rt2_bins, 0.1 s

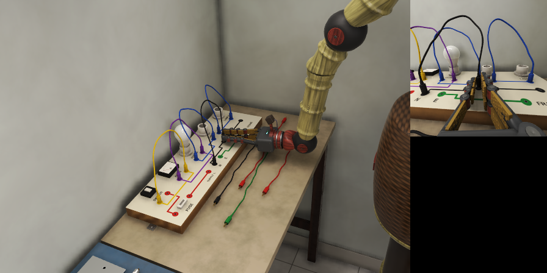R 709 -85 61, 99 10 -9, 10 -99 1, 13. Base. Camera 145 1004 878, 43 -71 -55, -88 -46 -9

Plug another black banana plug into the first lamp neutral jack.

0 128 128 128 128 128 128 204 128 128 128
